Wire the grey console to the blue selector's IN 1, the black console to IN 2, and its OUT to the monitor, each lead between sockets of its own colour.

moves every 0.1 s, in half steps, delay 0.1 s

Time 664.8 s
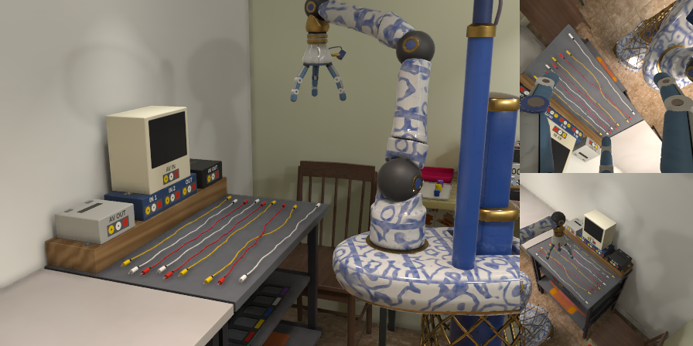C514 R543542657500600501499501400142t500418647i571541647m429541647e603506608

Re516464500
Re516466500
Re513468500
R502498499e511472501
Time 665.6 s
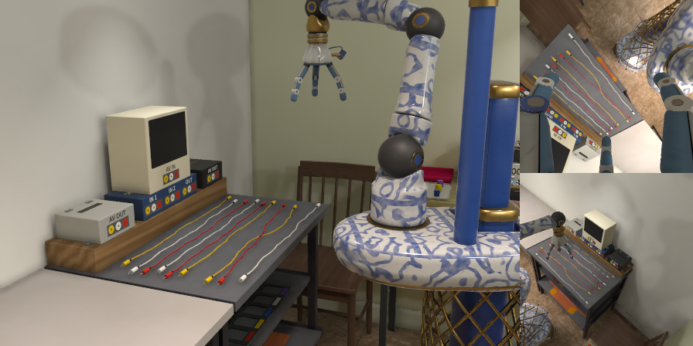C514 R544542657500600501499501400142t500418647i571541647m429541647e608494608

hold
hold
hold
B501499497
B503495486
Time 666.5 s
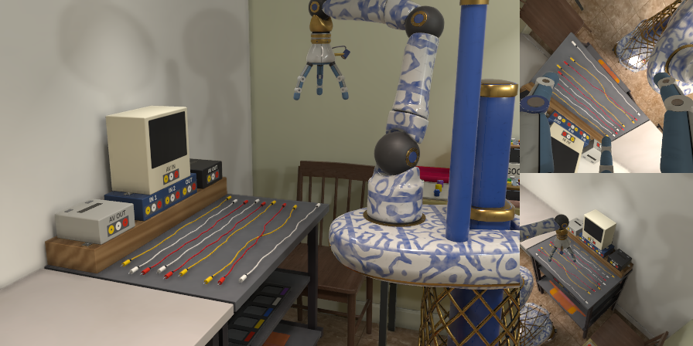C514 R549542668500600501488501401142t500418647i571541647m429541647e608494614

B511477433
B511478435
B510481443
B508484454
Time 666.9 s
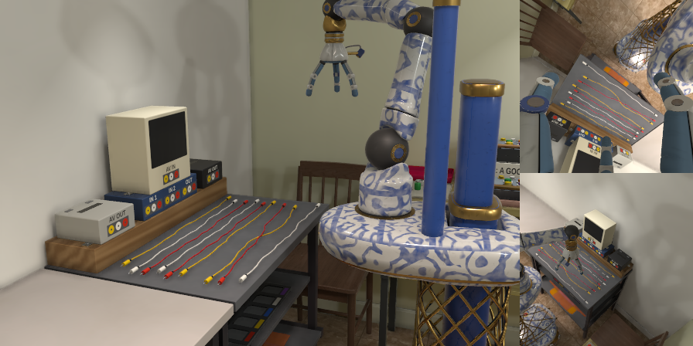C514 R563542688500600501469501405142t500418647i571541647m429541647e610494622

B506489467
B503495484
hold
hold
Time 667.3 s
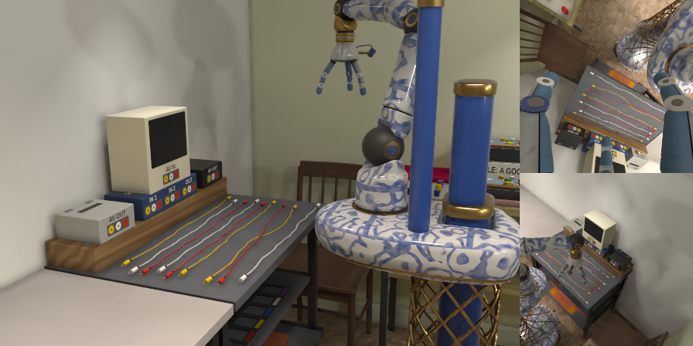C514 R569542695500600501461501408142t500418647i571541647m429541647e611494625

hold
hold
E504501
E524504
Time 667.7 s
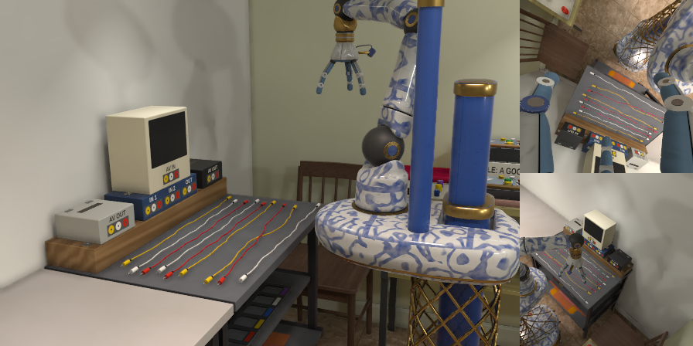C514 R569542694500600501461501408142t500418647i571541647m429541647e611494625

E554510
E582514
E593516
E582514
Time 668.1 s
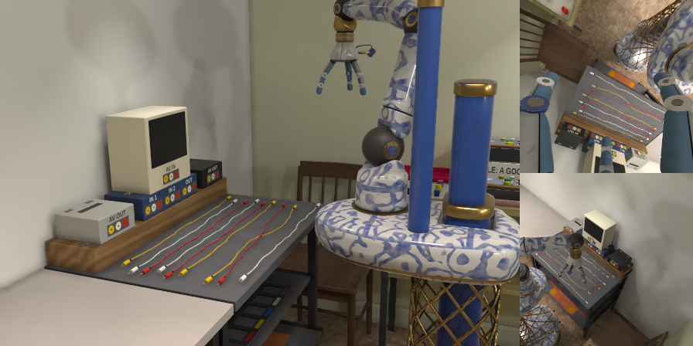C514 R569542694500600501461501408142t500418647i571541647m429541647e611494625

E554510
hold
hold
hold
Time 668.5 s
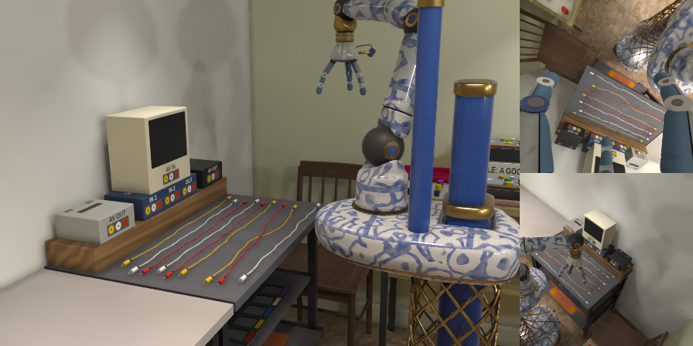C514 R569542694500600501461501408142t500418647i571541647m429541647e611494625

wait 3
Rt500500499i500500499m500500499
Rt500506502i491495503m509495503
Rt500522506i485491505m515491505
Rt500522506i485491504m515491504
Rt500518504i485491503m515491503
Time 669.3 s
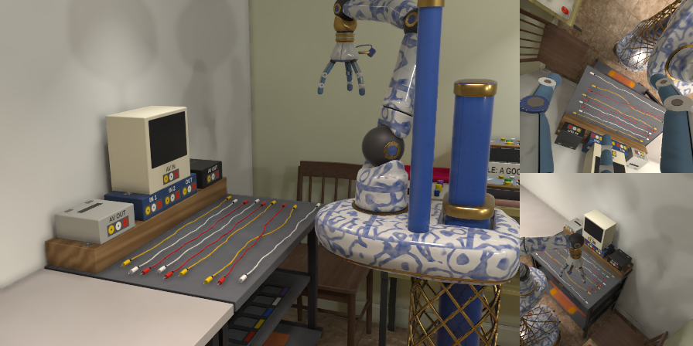C514 R569542694500600501461501408124t500431650i561535650m439535650e611494625

Rt500510501i485491502m515491502
Rt500507500i485491501m515491501
Rt500507499i485491500m515491500
Rt500507499i485491499m515491499
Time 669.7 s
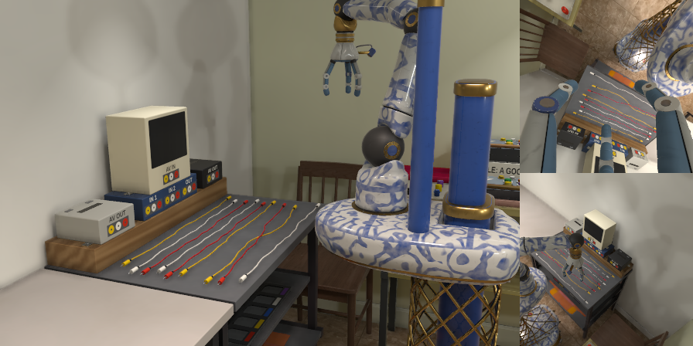C514 R569542694500600501461501408087t500446653i544525652m456525652e611494625

Rt500508498i485492498m515492498
Rt500509498i486492498m514492498
Rt500510497i487493498m513493498
R498502501500502500500t500510497i489494498m511494498
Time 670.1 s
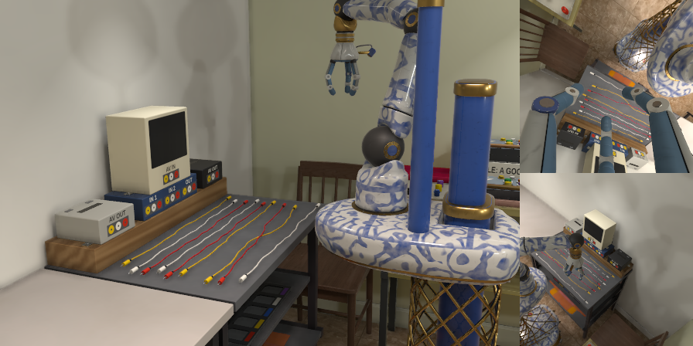C514 R569542694500600501461501408054t500456650i527515650m473515650e611494625

R491510504500508500500t500508497i489494498m511494498
R481518508502518499500t500505498i489494498m511494498
R472526512502528499500i491495498m509495498
R466532514502532499500
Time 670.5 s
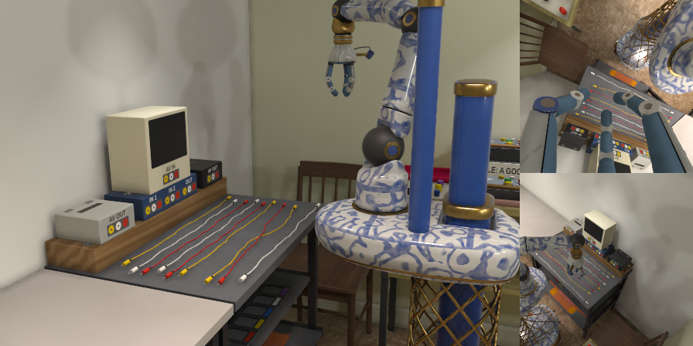C514 R566545696500600502452502412029t500465647i514508648m486508648e606493625

R465534517502534499500
R465532517502536499500
R467532515503538498500
R469532514503536498500
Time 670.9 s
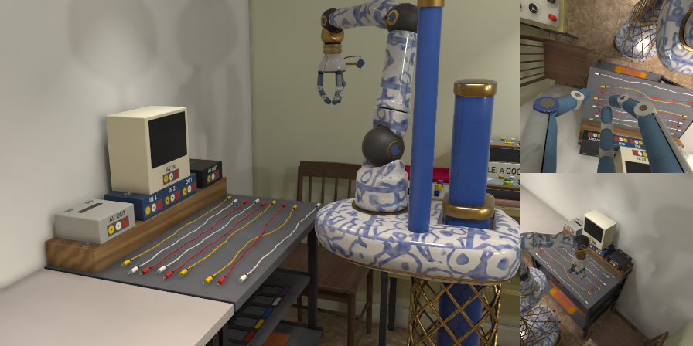C514 R559552699502600502431503428023t500466647i510506647m490506647e596491627

R467530513502536499500
R469530514502536499500
R469530514502536499500
R469528514503536498500
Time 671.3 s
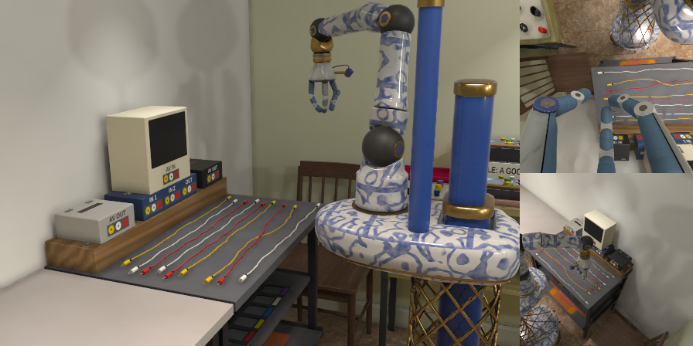C514 R552559702504600502413504450022t500466647i510506647m490506647e595493634

R469528512502536499500
R471528510502536499500
R470528513501538497500
R469528512501536497500
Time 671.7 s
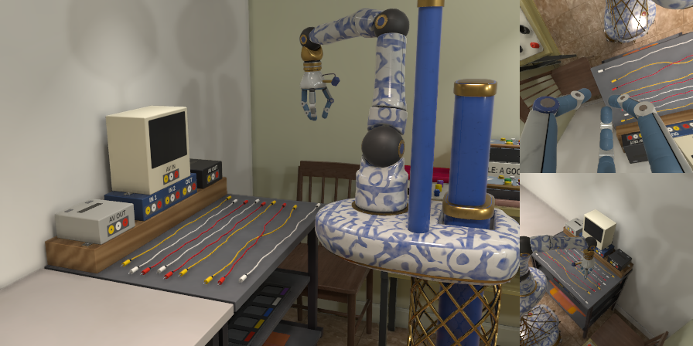C514 R545566705506600501403506477022t500466647i510506647m490506647e593495643

R470528513502536499500
R471526510502538499500e479512526
R471526510501536497500e477512526
R469526512501536497500
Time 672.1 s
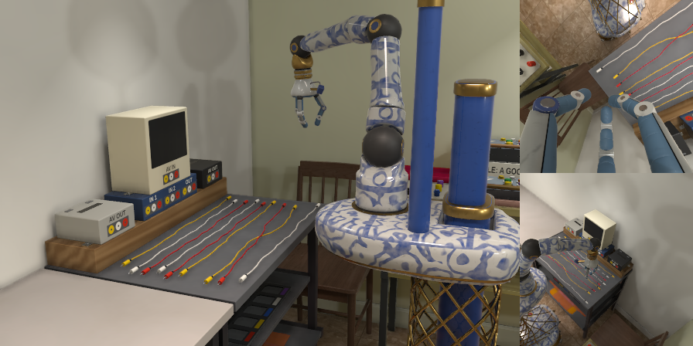C514 R538572707507600499400507505022t500466647i510506647m490506647e588498650

R470528513502536499500
R472528512502536499500
R472526512501536497500e486522536
R471526510499536498500e487526538
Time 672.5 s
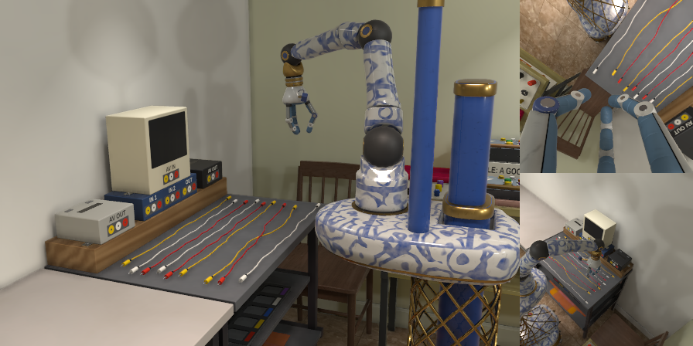C514 R532578710509600497406509532022t500466647i510506647m490506647e584503657

R472526512499536498500e487526533
R471526510501536497500e488528535
R469528512502536499500e484528533
R470528513500536500500e484530530
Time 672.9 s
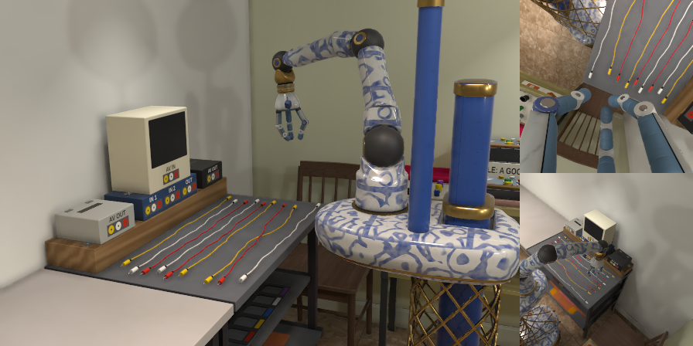C514 R525584712509599494419511557022t500466647i510506647m490506647e581509665

R470526513500536500500e486532532
R469526512499536498500
R471528510499536498500
R469528512500536500500e485532527
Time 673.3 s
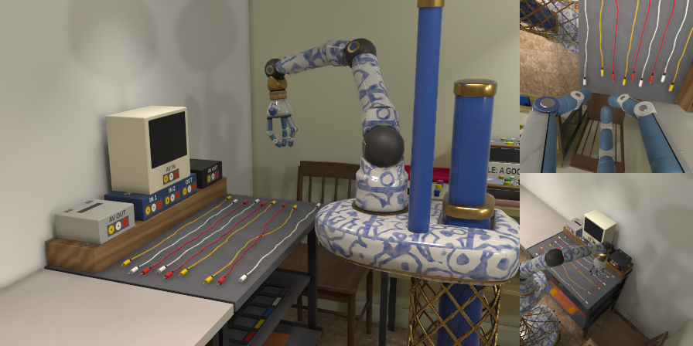C514 R518590715508599490438513578022t500466647i510506647m490506647e576516672

R470530513500536500500e485534527
R470530516500536500500e482534527
R467528513500536500500e483536524
R469530512500536500500e479532519
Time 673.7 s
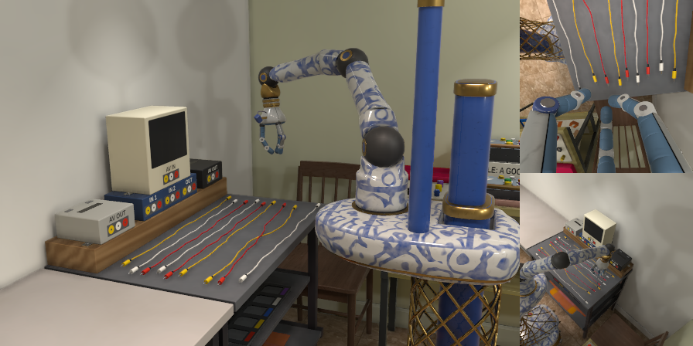C514 R511597718505599488462514592022t500466647i510506647m490506647e572524678

R467532513499536498500e476536519
R469532514500536500500e480540524
R469534514498536501500
R469534514498536501500
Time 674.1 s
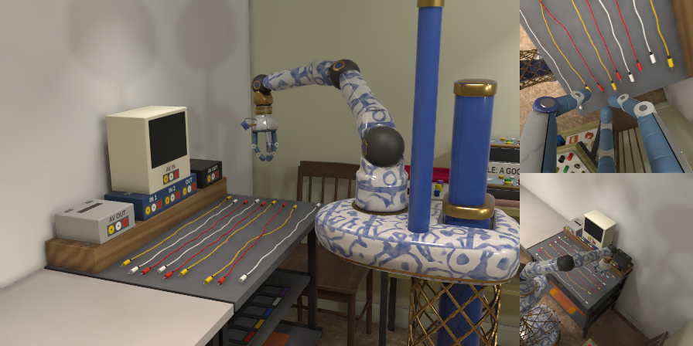C514 R504604721502599485489515598022t500466647i510506647m490506647e567533682

R464534515500536500500
R464536515500536500500
R465538517500536500500e475540510
R465540517500536500500e480544509
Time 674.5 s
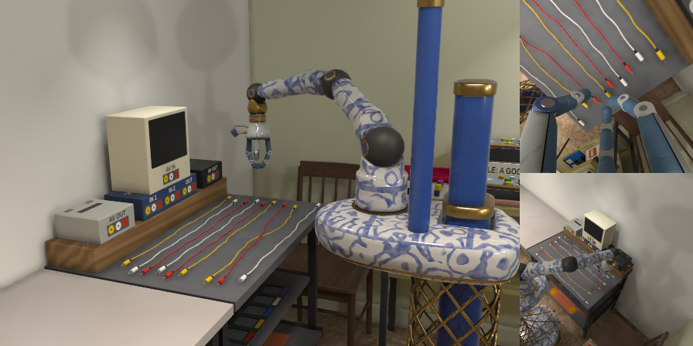C514 R497612724498599484517517597022t500466647i510506647m490506647e560541684

R467542515501532502500
R469546514501524502500
R476552511501514502500
R484556509
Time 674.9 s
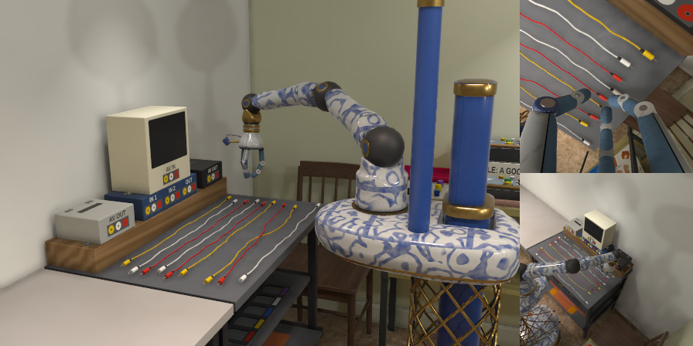C514 R489622728494598484538517591022t500466647i510506647m490506647e554550685

R493548505500500500500
R498536501
R500520500
hold
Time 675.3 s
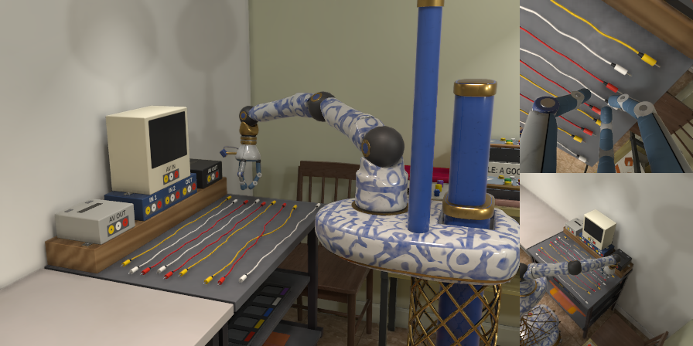C514 R488632728494598484539518591022t500466647i510506647m490506647e552556686

hold
hold
hold
R494510492
R486522483
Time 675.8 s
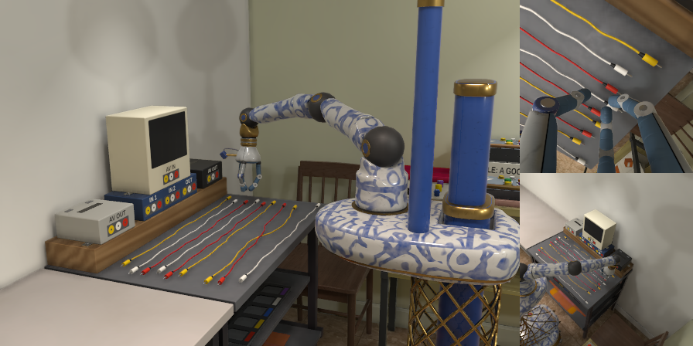C514 R488632728494598484539517591022t500466647i510506647m490506647e552556686

R482530481500502500500
R485532481
R489530488
R494528495501500502500
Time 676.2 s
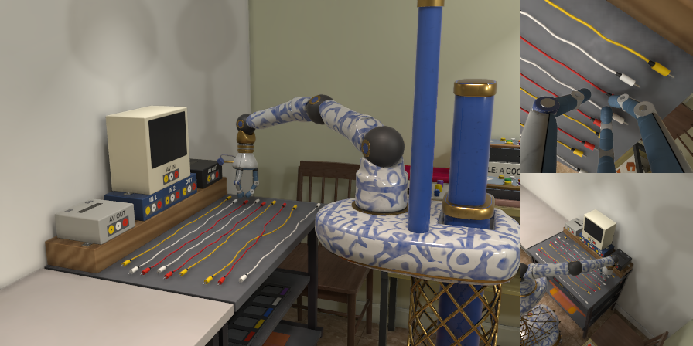C514 R484639724494598484539517590022t500466647i510506647m490506647e551558686

R498524497
R502516499
R500508500
hold
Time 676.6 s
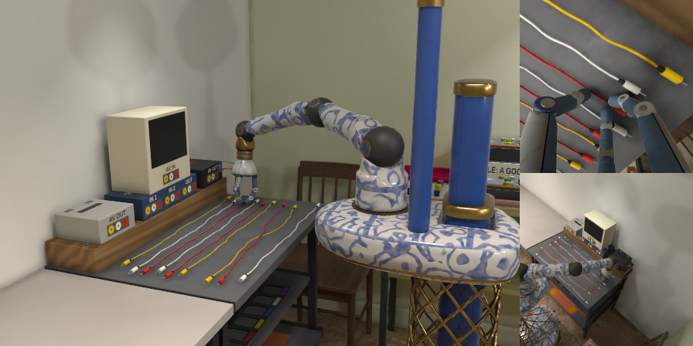C514 R484643724493599484539517590022t500466647i510506647m490506647e551560686

hold
hold
R500502500
hold
